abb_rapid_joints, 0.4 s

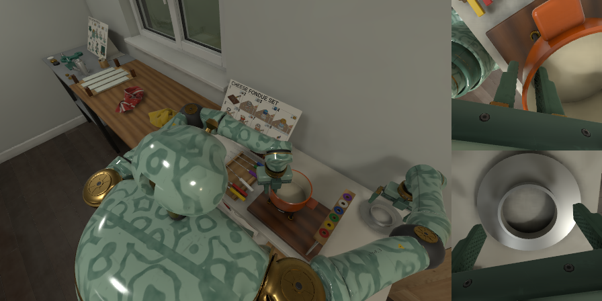R joints 94 50 -98 42 125 -92 32, 582 -533 61, 1 0 -100, -23 -97 0, 110. L joints 111 -7 -99 88 -109 96 -85, 403 -112 154, 1 -1 -100, 51 -86 1, 22. Torso joints 276. Base. Camera -14 -175 824, 57 34 -75, 47 -88 -4
T_ROB_R: MoveAbsJ [93.7,50.0,-98.2,41.9,124.7,-92.5,32.1], vmax, fine, tool0;
T_ROB_R: g_MoveTo 109.5;
T_ROB_L: MoveAbsJ [110.6,-6.8,-98.9,87.7,-108.7,95.8,-85.2], vmax, fine, tool0;
T_ROB_L: g_MoveTo 22.0;
Set_torso [275.6];
Set_base [0.0,0.0,0.0];

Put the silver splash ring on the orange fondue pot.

T_ROB_R: MoveAbsJ [93.7,49.9,-98.2,41.7,124.8,-92.5,32.0], vmax, fine, tool0;
T_ROB_R: g_MoveTo 110.0;
T_ROB_L: MoveAbsJ [116.0,-6.3,-94.4,86.5,-106.1,101.9,-89.3], vmax, fine, tool0;
